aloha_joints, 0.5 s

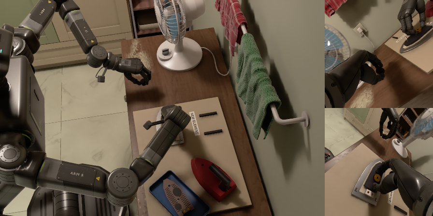R joints 78 23 -83 72 105 -62 -51, 520 -15 54, 0 0 -100, -3 100 0, 33, tips 15 23 124, 23 71 125, 6 71 126, -10 40 65, -22 39 59. L joints 96 66 -123 130 2 -49 95, 455 214 72, 36 -8 -93, -90 21 -37, 20, tips 15 -29 124, 23 -62 126, 6 -65 126, -10 -41 64, -21 -39 58. Torso joints 286. Camera 422 -836 1343, 6 58 -82, 98 -19 -6
[1.674, 1.145, -2.153, 2.276, 0.030, -0.863, 1.666, 0.21, 0.015, -0.029, 0.124, 0.023, -0.062, 0.126, 0.006, -0.065, 0.126, -0.010, -0.041, 0.064, -0.021, -0.039, 0.058, 1.360, 0.401, -1.443, 1.259, 1.827, -1.076, -0.894, 0.34, 0.015, 0.023, 0.124, 0.023, 0.071, 0.125, 0.006, 0.071, 0.126, -0.010, 0.040, 0.065, -0.022, 0.039, 0.059, 0.286]

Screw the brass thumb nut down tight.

[1.674, 1.145, -2.153, 2.277, 0.030, -0.865, 1.666, 0.17, 0.015, -0.031, 0.124, 0.023, -0.061, 0.125, 0.006, -0.063, 0.125, -0.010, -0.041, 0.064, -0.021, -0.039, 0.058, 1.355, 0.292, -1.394, 1.052, 1.923, -1.305, -1.277, 0.21, 0.016, 0.029, 0.124, 0.023, 0.065, 0.125, 0.006, 0.064, 0.125, -0.010, 0.039, 0.065, -0.021, 0.039, 0.059, 0.286]
